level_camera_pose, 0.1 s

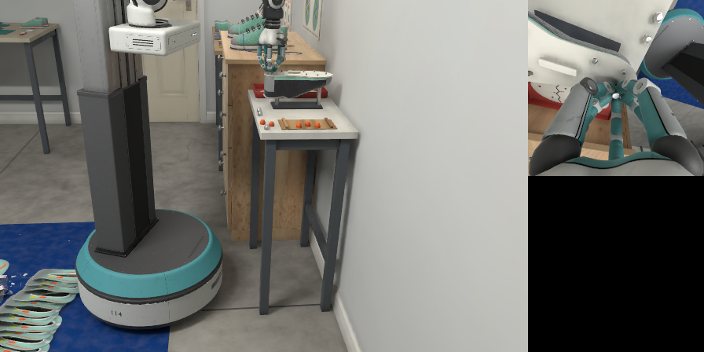R 41 408 1829, 0 100 0, -88 0 47, 15, tips 0 -15 146, 14 -5 146, 9 12 146, -9 13 147, -15 -4 146. Camera 1379, 1 43 90, 100 -3 0
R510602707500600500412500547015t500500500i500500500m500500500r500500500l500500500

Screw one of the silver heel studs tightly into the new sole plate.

R510602707500600500441500581000t500505498i494502497m496495497r504493496l506501497
